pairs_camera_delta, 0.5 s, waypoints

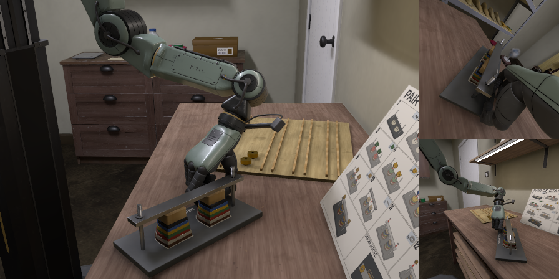R 8 136 891, 2 94 35, -80 23 -56, 13, tips 22 34 129, 23 79 130, 8 52 89, -13 48 80. Base. Camera 452, -2 -94 -35

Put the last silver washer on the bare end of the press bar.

position x=+0 y=+0 z=+0 rotation rx=+0.1 ry=+0.0 rz=+0.0 grip=-7 thumb thumb_x=+0 thumb_y=+5 thumb_z=+0 index index_x=+0 index_y=-6 index_z=+1 middle middle_x=+0 middle_y=+0 middle_z=+0 ring ring_x=+0 ring_y=+0 ring_z=+0 | base forward=+0 left=+0 turn_left=+0.0
